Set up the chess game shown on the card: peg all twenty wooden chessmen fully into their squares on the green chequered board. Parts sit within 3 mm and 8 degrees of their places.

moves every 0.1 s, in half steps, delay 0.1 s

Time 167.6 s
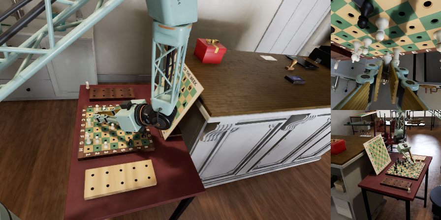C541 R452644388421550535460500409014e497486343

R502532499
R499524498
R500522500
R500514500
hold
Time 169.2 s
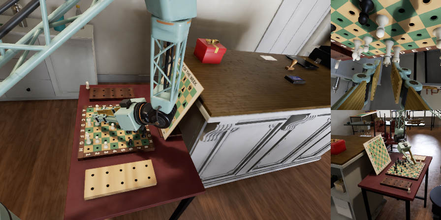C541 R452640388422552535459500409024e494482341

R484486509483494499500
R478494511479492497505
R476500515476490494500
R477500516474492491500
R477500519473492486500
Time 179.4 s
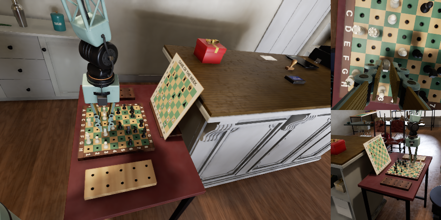C541 R461642376500600501596500528019e438447339

R498400491
R498416486
R499438480498500501521
R498468473
R497490469
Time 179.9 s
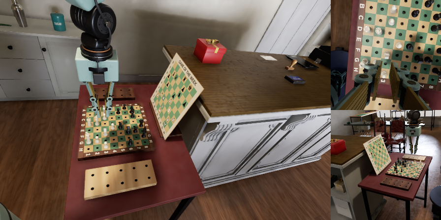C541 R461618372500600501596499528019e425434316

R498502478
R501502492
hold
hold
hold
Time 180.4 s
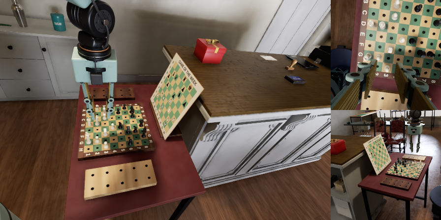C541 R461617368500600501596500528040e425434315

hold
hold
hold
hold
hold
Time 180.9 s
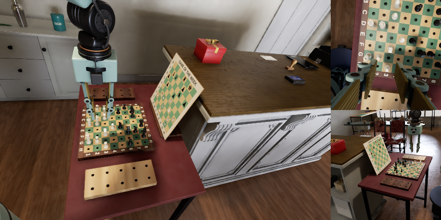C541 R460617368500600500596500528040e425434315

hold
hold
hold
hold
hold
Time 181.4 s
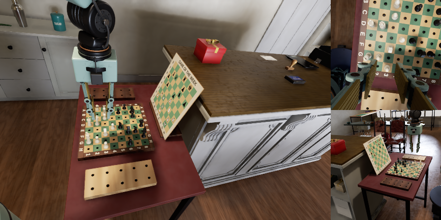C541 R460617368500600500596500528040e425434315

done
